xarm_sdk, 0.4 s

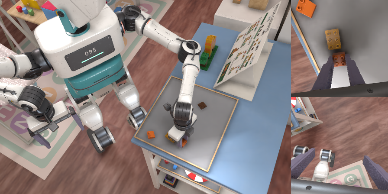R 370 -241 990, 0 0 -100, 0 -100 0, 128. L 559 169 791, 0 0 -100, -32 95 0, 30. Camera 932 -99 1829, -53 20 -82, 50 86 -11
right.set_servo_cartesian([369.5, -240.8, 989.8, 180.0, 0.0, 0.0])
right.set_gripper_position(850)
left.set_servo_cartesian([559.3, 168.5, 790.8, -179.9, -0.1, -161.1])
left.set_gripper_position(201)

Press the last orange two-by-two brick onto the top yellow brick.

right.set_servo_cartesian([369.5, -240.7, 990.0, 180.0, 0.0, 0.0])
left.set_servo_cartesian([524.4, 210.5, 829.9, -179.7, 0.0, -172.4])
left.set_gripper_position(135)
